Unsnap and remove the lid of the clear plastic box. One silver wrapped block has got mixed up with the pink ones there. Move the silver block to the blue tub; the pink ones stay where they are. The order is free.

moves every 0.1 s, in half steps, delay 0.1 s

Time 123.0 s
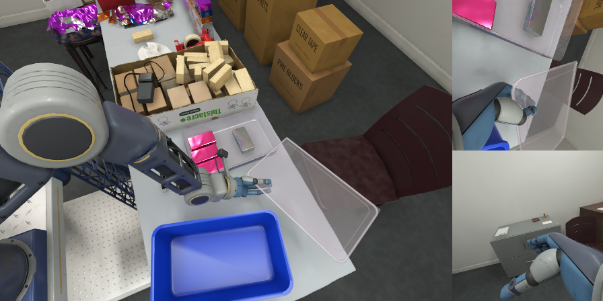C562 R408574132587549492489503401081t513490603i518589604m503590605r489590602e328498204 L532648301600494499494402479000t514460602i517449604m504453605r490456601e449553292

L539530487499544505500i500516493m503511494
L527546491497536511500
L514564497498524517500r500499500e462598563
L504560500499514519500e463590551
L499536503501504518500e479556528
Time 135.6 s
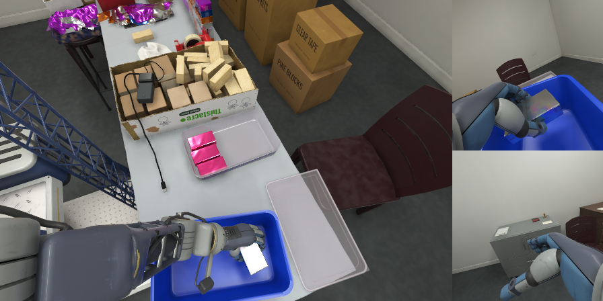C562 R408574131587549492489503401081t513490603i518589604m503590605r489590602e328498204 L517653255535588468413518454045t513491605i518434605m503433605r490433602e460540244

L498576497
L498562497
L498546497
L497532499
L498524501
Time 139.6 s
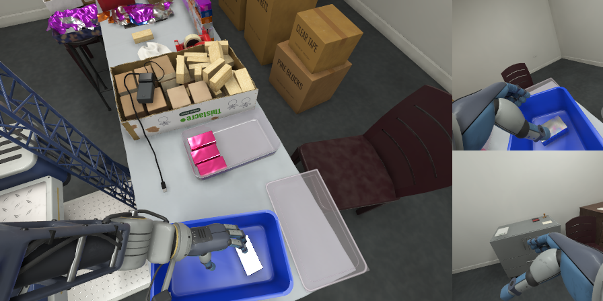C562 R408574131587549492489503401081t513490603i518589604m503590605r489590602e328498205 L502627253535588468413518454064t513499605i518423605m503422605r489422602e438516242

hold
hold
hold
hold
hold
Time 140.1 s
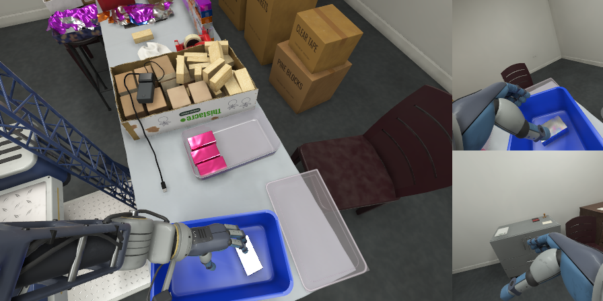C562 R408574131587549492489503401081t513490603i518589604m503590605r489590602e328498205 L502627253535588468413518454064t513499605i518423605m503422605r489422602e438516242

hold
hold
hold
hold
hold
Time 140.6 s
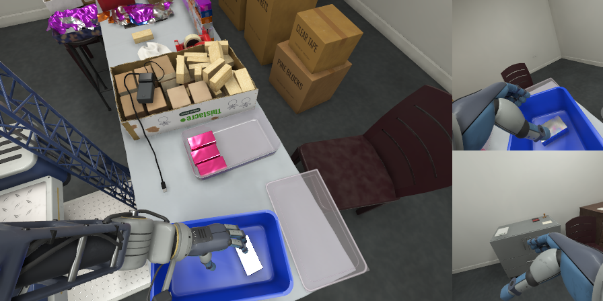C562 R408574131587549492489503401081t513490603i518589604m503590605r489590602e328498205 L502627253535588468413518454064t513499605i518423605m503422605r489422602e438516242

done
